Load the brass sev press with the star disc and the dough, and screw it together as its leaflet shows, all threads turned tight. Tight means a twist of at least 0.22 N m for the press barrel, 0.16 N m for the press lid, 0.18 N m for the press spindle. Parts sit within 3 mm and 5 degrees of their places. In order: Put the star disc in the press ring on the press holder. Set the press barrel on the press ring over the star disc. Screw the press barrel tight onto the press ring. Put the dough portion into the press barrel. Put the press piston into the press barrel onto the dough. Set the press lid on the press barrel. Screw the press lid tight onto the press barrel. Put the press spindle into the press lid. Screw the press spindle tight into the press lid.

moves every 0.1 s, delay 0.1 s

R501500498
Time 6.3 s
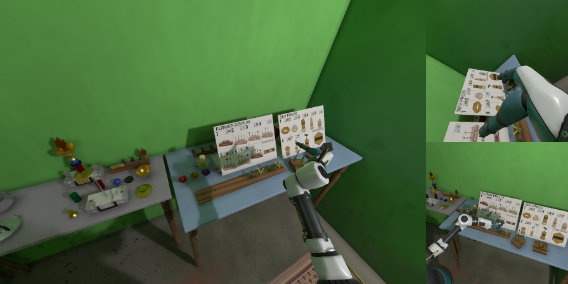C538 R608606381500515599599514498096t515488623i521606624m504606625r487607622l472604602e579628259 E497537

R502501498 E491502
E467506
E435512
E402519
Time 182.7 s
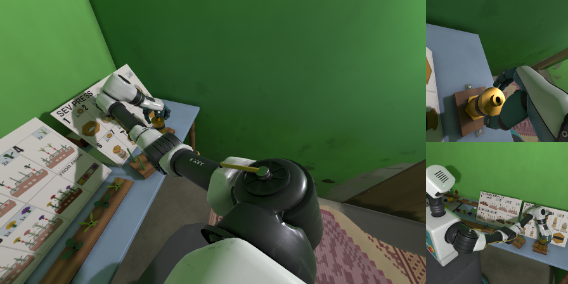C548 R442624393500600500581500558063t514505624i524583625m506583625r490542557l478542551e474593320 E444547

R502501500500451501500m500501500r500498507l500499503
R502501501500444501500t501503500l500500502
R502501500500440500500r500500504l500500502
R501501500500439500500r500500502
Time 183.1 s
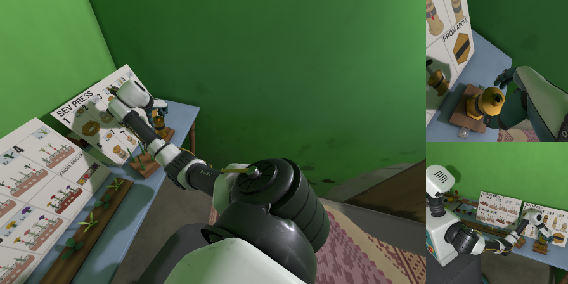C548 R442624393500600500533501595064t515507624i524586625m506586625r490540563l478540555e486609316 E444547

R501501500500440501500r500500502l500500502
R501501501500441501500
R501501501500441501500l500500502
R501501500499441501500
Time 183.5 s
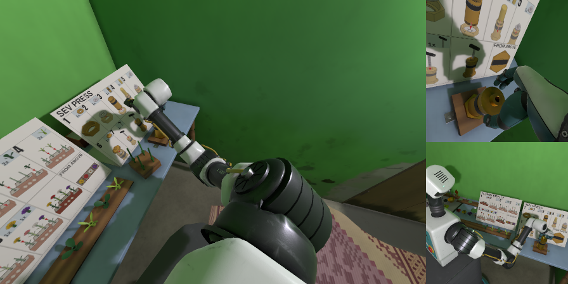C548 R441624392501600500451500587063t515508624i524586625m506586626r490540566l478540557e505614322 E444547

R502501500499441501500l501499502
R502501500499443501500
R502500500499445501500
R502500500498447501500
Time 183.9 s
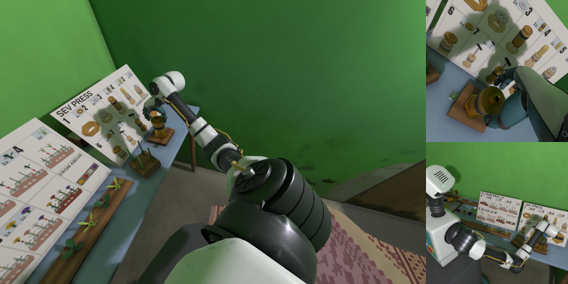C548 R441624392501600501401501514063t515508624i524586625m506586626r490540566l479539560e515606333 E444547

R502500500498451501500
R501500499499460501500
R501500498500471501500
R502500499500484501500
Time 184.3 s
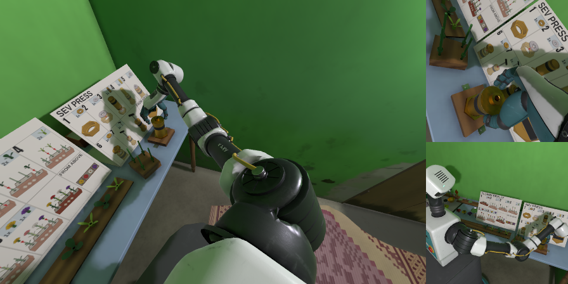C548 R441624392500600500412500453063t515508624i524586625m506586626r490540566l479539560e503592339 E444547

hold
hold
R502501499
hold
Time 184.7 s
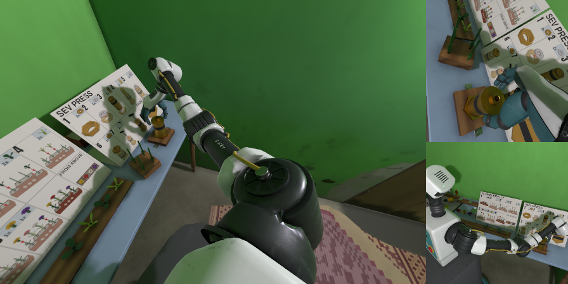C548 R441624392500600500416499445063t515508624i524586625m506586626r490540566l479539560e499587340 E444547

hold
Rt500503500i500497500m500498500
Rt500505500i500495500m500495500
R502501500500501500500t500505500i500495500m500495500
Rt499500500i500495500m500495500
R502501499500502500500t500499500i500495500m500495500
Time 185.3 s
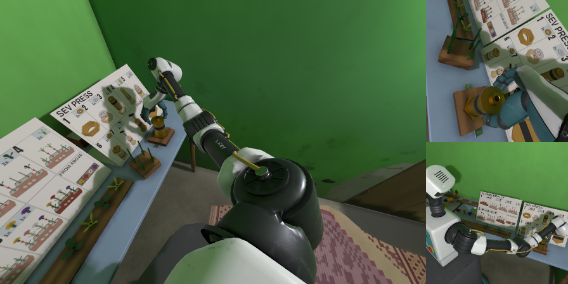C548 R441624392500600500416500446057t515510624i523581625m506582626r490540566l479539560e499588340 E444547

R501501499500504500500i501500500m500495500
R502501500500511500500t500502500i500499500m500499500
R503501501500520500500t501511500i500497500m500498499r500500499l500501499
R503501501500533500500t501519499i499493499m500495498r500500497l500500497
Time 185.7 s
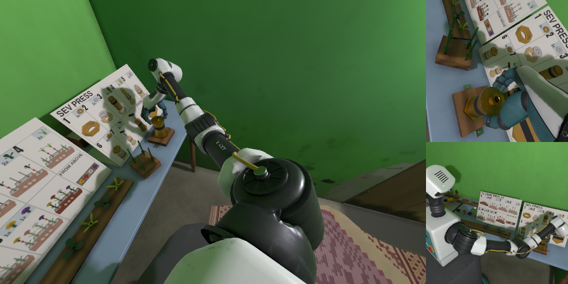C548 R441624392500600500414500450057t515508624i524579625m506578626r490540566l479539560e501590340 E444547

R502501501500543500500t502521498i499491499m500491498l501500497
R502502500500550500500i499490499m500491498r500500497l501500497
R501502500500554500500t502520498i499489499m500490498r500500497l501501497
R501502500500556500500
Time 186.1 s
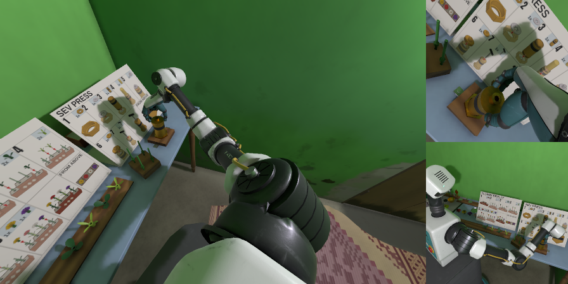C548 R441624392501600500400501505053t514511624i524579625m506579625r490540563l479539557e513602335 E444547

R501502501500559500500r500500497l500500498
R502502501500561500500t503520497r499500497l500500498
R502502501500561500500
R502502500500561499500r500501498l500501498
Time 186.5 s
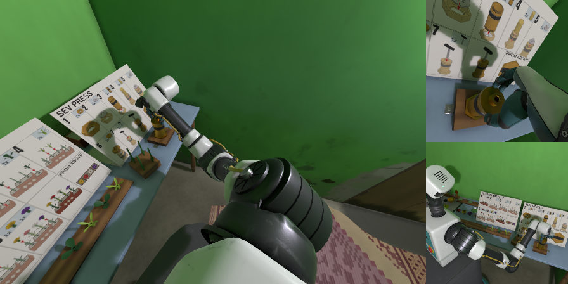C548 R441624393500600499435500576053t514510625i524578626m506578625r490540559l479540554e509613325 E444547

R502502500500562499500
R501501500500554499500
R501501500500540499500m500492498r499501499l500501499
R501501500500527499500
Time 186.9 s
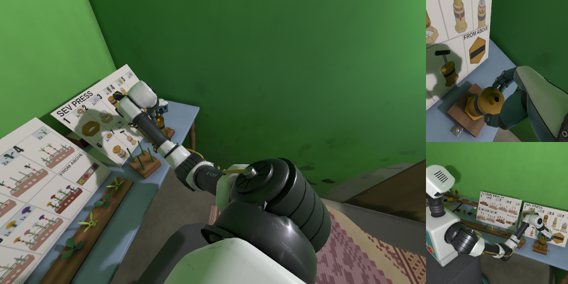C548 R442624393499600500503500600053t514510624i524578626m506577625r490541557l479541552e491612316 E444547

R502501499499521499500
R502501499499520499500t504521497r500501499
R502501500499521499500
R501501500499525499500
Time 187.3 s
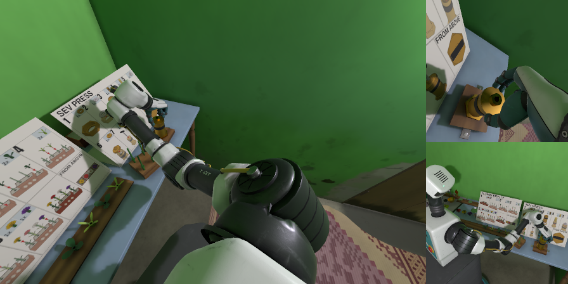C548 R442624393499600501544500590053t515510624i524577626m506577625r490542557l478542551e484607316 E444547

R501502500499535500500
R502502500499542500500
R502501499499540500500
R502501498499533500500
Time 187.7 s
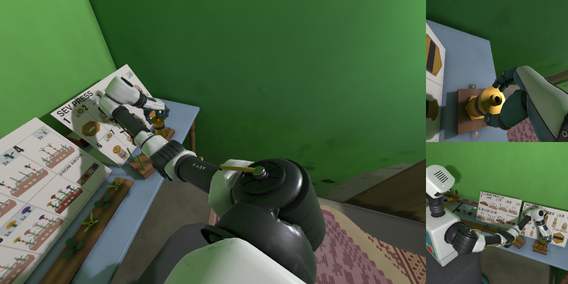C548 R442624393499600501578500562052t515510624i524577626m506578625r490542556l478542551e476597319 E444547

R503501498499521500500
hold
R503501499499502500500
hold
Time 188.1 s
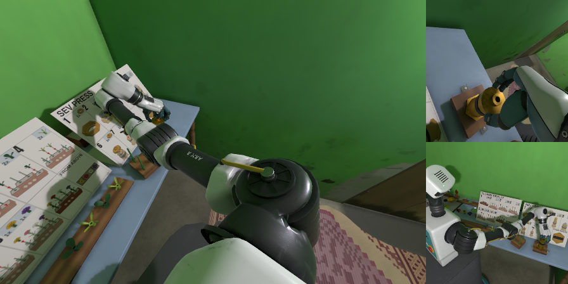C548 R442624393500600501594500534052t515511624i524577626m506578625r490542556l478542551e471585322 E444547

hold
R502501499t502513499i499495499m500495499
R502501499499498501500t500502500i500499500m500499500
R502501499499492501500t500498500i500502500m500502500
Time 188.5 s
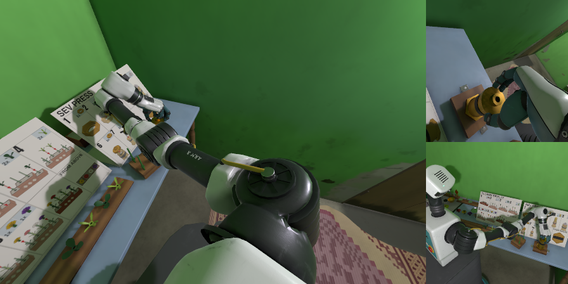C548 R442624393500600500594500534053t515511624i524578625m506578625r490542556l478542551e471585322 E444547

R502501499500484500500t500496500i500503500m500503500
R501501500500473500500t500495500i500508500m500507500r500499501l500499501
R502501500500465500500r500497503l501498503
R502501500500459501500t500501500i500504500r500498506l500498505
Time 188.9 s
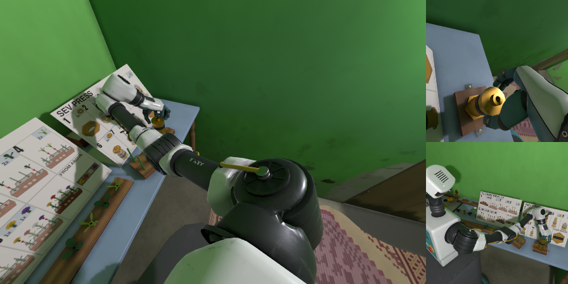C548 R442624392500600500581500559063t515506624i524584626m506584625r490542557l478541551e474593320 E444547

R502502500500451501500
R502502500500444500500r500500503l500500502
R502501500500440500500r500500502l501500502
R501500501500439501500r500500502
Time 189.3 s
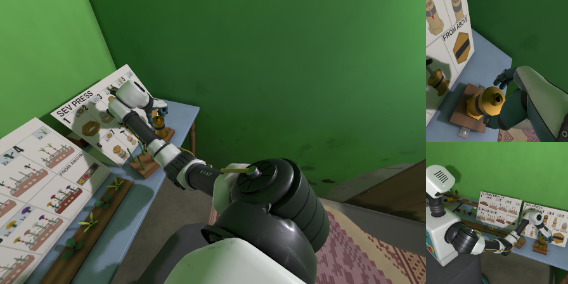C548 R442624392500600499523501597064t515507624i524586626m506586625r490540562l478539556e486609316 E444547

R501501501500439501500r500500502
R502501500500440501500r500500502l500500502
R502501500500440501500r500500502
R501501500499441501500l500500502
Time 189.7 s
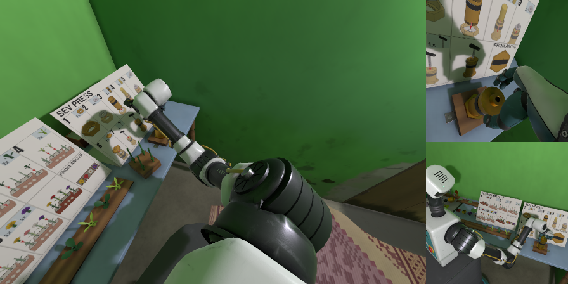C548 R441624392501600500442500582064t515508624i524586626m506586625r490540565l479539558e505614321 E444547

R501501500499442501500
R502501500499442501500
R502500500499444501500
R502500500499446501500
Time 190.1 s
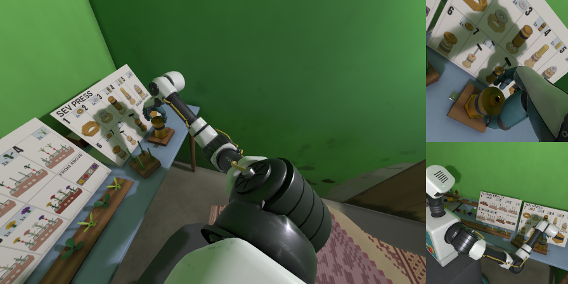C548 R441624392501600501401501515064t515508624i524586626m506586625r490540566l479539560e515606333 E444547

R502500500499451501500
R502501499499460501500
R502500499499470501500
R502500499500484501500
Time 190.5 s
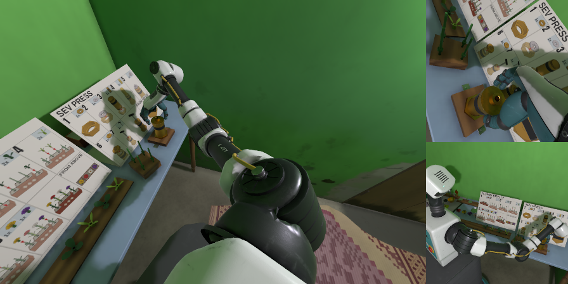C548 R441624392500600500409500458064t515508624i524586626m506586625r490540566l479539560e503592339 E444547

R502500500500495500500
hold
hold
R502501499
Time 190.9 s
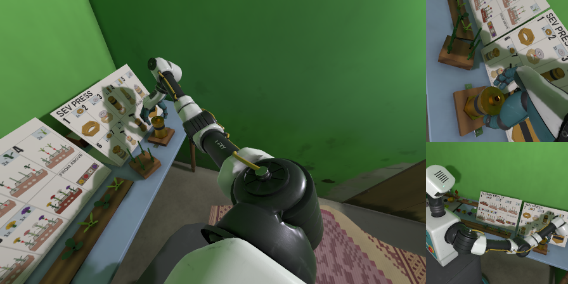C548 R441624392500600500416500446064t515508624i524586626m506586625r490540566l479539560e499587340 E444547

hold
Rt500506500i500496500m500495500
hold
Rt500501500i500495500m500495500
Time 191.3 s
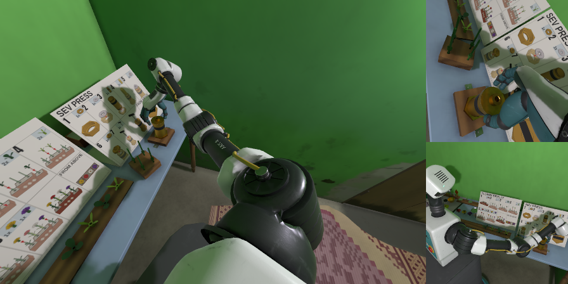C548 R441624392500600500416500446060t515509624i524584626m506584625r490540566l479539560e499588340 E444547

Ri500495500m500495500
R501501499500501500500i500495500m500495500
R501501499500503500500i500495500m501500500
R502501500500506500500t500504500i499499499m500499499
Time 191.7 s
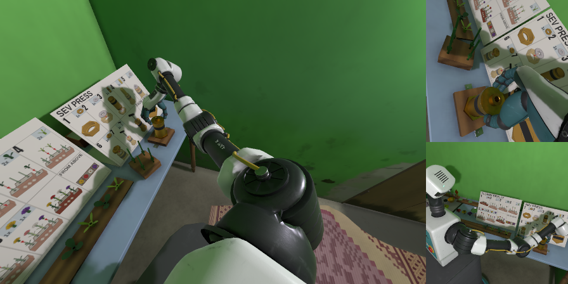C548 R441624392500600500415500447056t515508624i524579626m506579626r490540566l479539560e499588340 E444547

R503501500500512501500t501512500i499497500m500496499r500500498l500500499
R502501501500522501500t502520498i499494499m500492498r500500497l501500497
R502502501500535500500t502521498i499491499m500491498
R502502500500545500500t502521498i499489499m500490498r500500497l501501497
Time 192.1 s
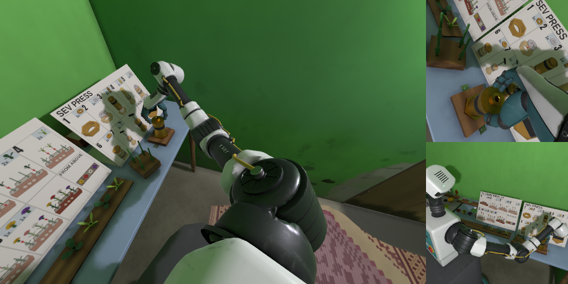C548 R441624392500600500405500467053t515511624i524579625m506579625r490540564l479539558e505593339 E444547

R502502500500551500500r500500497
R502502501500554500500l500500498
R501502501500557500500i499489498r500500497l500500498
R502502501500558500500
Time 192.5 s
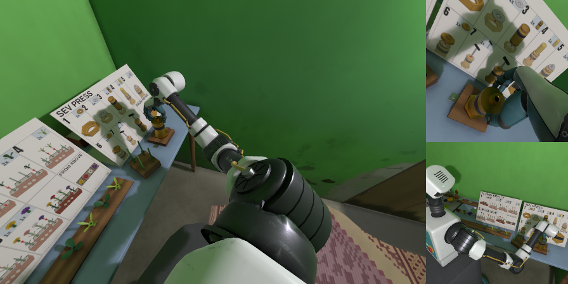C548 R441624392500600500407501537052t514511624i524578626m506578625r490540561l479540555e515606333 E444547

R502502501500559500500r500501497l500501498
R502502500500560500500
R502502500500560499500
R502502500500561499500t504521497i498491499r500501499l500501498
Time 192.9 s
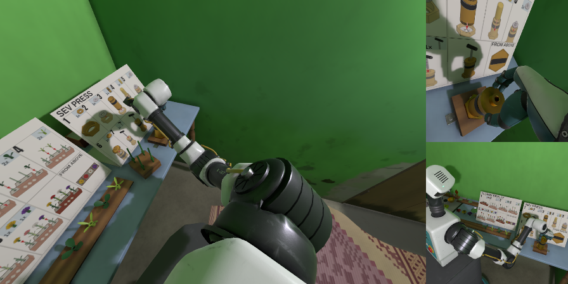C548 R441624393499600499465500594052t514511625i524578625m506578625r490541558l478541553e504614321 E444547

R502502500500561498500
R502502500500561498500
R502502499500558498500r499501499
R502502499500553499500
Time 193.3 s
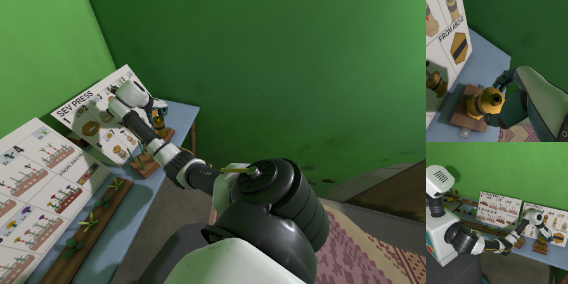C548 R442624393499600500546501589052t515511624i523578625m506578625r490541557l478542551e486608316 E444547

R502502499500548499500
R502501499499541499500
R502501499499533499500
R503501499499520500500
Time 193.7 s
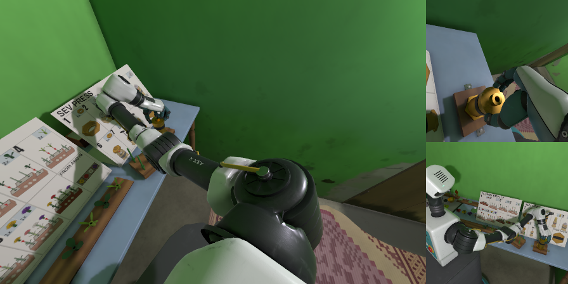C548 R442624393499600500589500545052t514511624i523578625m506578625r490542556l478542551e474592320 E444547

hold
hold
hold
R503501499500500500500
hold
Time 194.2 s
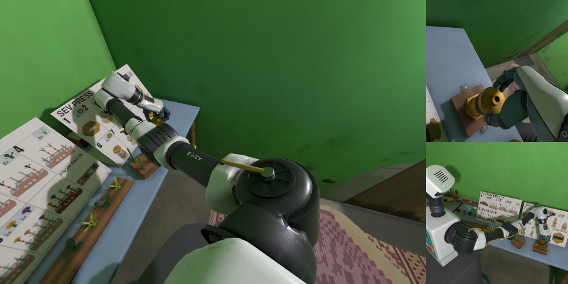C548 R442624392499600500594501534052t514511624i523578625m506578625r490542556l478542551e471585322 E444547

hold
hold
Rt502514499i500494499m500494499r500501500
R502502499499498499500t501503500i500498500m500499500r500501500
R502502499499491499500t500498500i500502500m500501500r500499500
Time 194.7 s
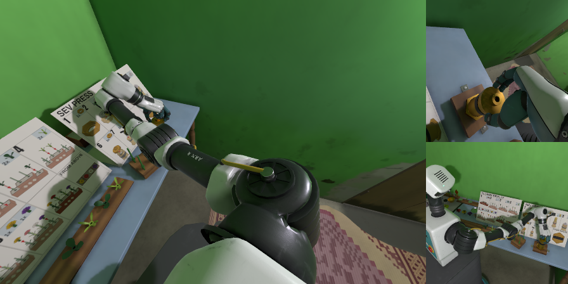C548 R442624392499600501594500534053t514511624i524578625m506578625r490542556l478542551e471586322 E444547

R501501500499483499500t500497500i500504500m500504500r500499500
R501502500499473500500t500495500i500507500m500507500r500499501l500500501
R501501499499464500500m500507500r500498503l500499504
R502501499500458500500t501500500r500499506l500499503
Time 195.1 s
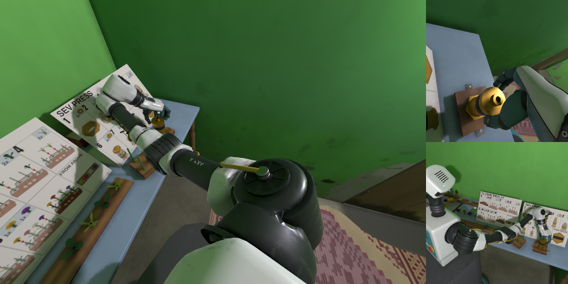C548 R442624393500600500585500553060t514507624i524582625m506582625r490542556l478542551e474593320 E444547

R502500500500451500500t501502500m500501500r500499504l501498505
R502501501500444500500r500500503l500500503
R502501501500439500500r500500502l500500503
R502501500500438501500t500501500r500500502l500500502
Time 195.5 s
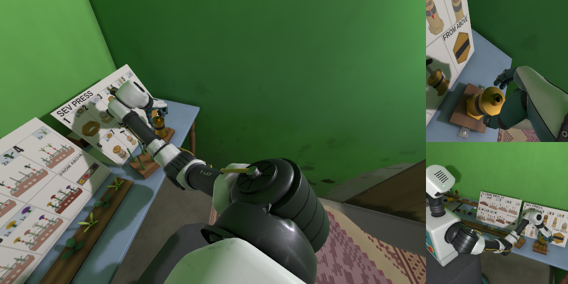C548 R442624392501600500523500597064t515507624i524586626m506586625r490540562l478540557e486609316 E444547

R502501500500439501500r500500502
R501501500500440501500r500500502
R501501500499441501500r500500502l501500501
R501501500499441501500
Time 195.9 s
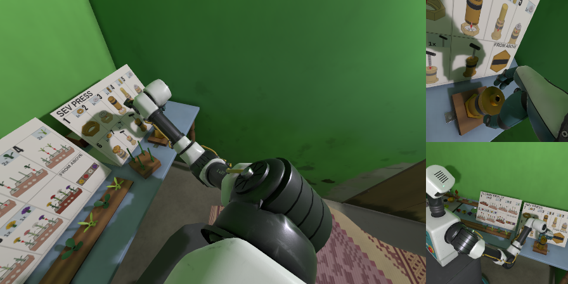C548 R441624392501600500442500582064t515508624i524586626m506586625r490540565l478540558e505614321 E444547

R502501500499442501500
R502501500499443501500l500499501
R502500500498445501500
R502500500498447501500
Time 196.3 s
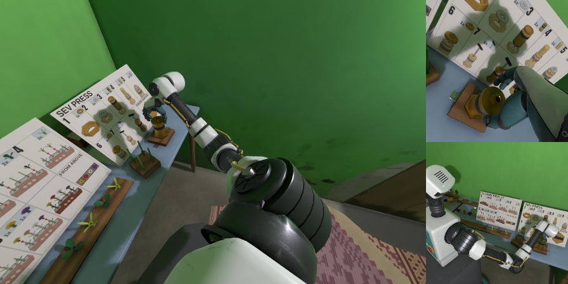C548 R441625392501600501401501514064t515508624i524586626m506586625r490540566l479539559e515606333 E444547

R502500500499451501500
R501500499499459501500
R501500499500470501500
R502500499500485500500
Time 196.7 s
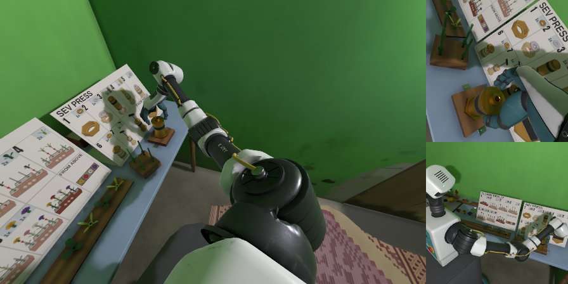C548 R441624392500600499412500453064t515508624i524586626m506586625r490540566l478539560e503592339 E444547

R503501500500495500500
hold
hold
Rt500502500i500498500m501498500
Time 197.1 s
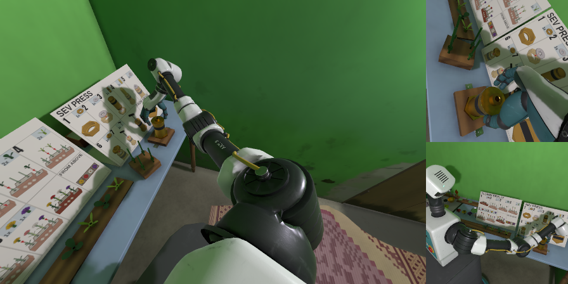C548 R441624392500600500416500446064t515508624i524586626m506586625r490540566l478539560e499588340 E444547

Rt500505500i500495500m501495500
Rm500495500
R502500499500501500500t499500500i500495500m500495500
R502500499500502500500t500499500i500495500m500495500
R502501499500504500500i500495500m500498500
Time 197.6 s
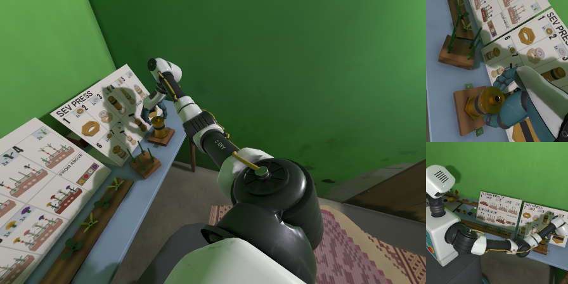C548 R441624392500600500416500446057t515510624i524581626m506581625r490540566l478539560e499588340 E444547

R502501500500511500500t501506500i500499500
R502501501500520500500t501514499i500497499m500496499r500501498l501501498
R503501501500533500500t502521498i499494499m500493498r500500497
R502501500500544501500i499492499m500492498r500500497l501500497
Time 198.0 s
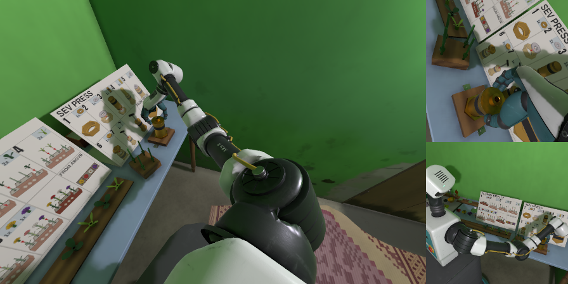C548 R441624392501600500409501459055t514510624i524579625m506580625r490540565l479539559e504593339 E444547

R502501500500551501500t502520498i499489499m499489498r500500497l501500497
R501502500500554501500r500500497
R501502500500555500500m500489498r500500497l500500498
R502502501500557500500t503520497r500500497l500500498
